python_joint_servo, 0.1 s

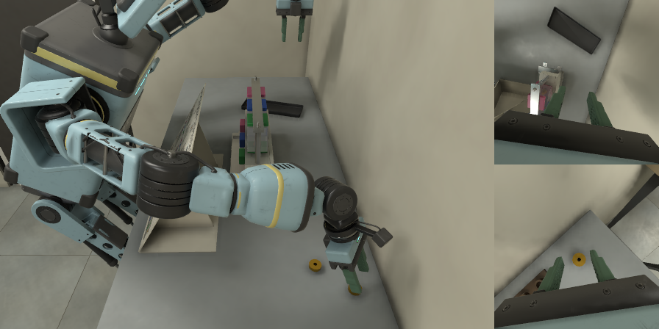R joints 124 44 -115 61 -96 57 -127, 698 -461 53, 37 -21 -91, -50 -87 0, 50. L joints 148 26 -102 55 111 -106 120, 608 251 342, 0 0 -100, 100 0 0, 41. Torso joints 393. Base. Camera 459 -901 690, 0 80 -60, 100 0 0
right.servo_j([2.162, 0.761, -2.008, 1.060, -1.678, 1.000, -2.222])
right.gripper.move(0.050)
left.servo_j([2.576, 0.452, -1.779, 0.965, 1.943, -1.856, 2.088])
left.gripper.move(0.041)
torso.move(0.393)
base.move(0.000, 0.000, 0.000)

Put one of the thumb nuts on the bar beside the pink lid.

right.servo_j([2.126, 0.758, -2.009, 1.053, -1.692, 0.960, -2.214])
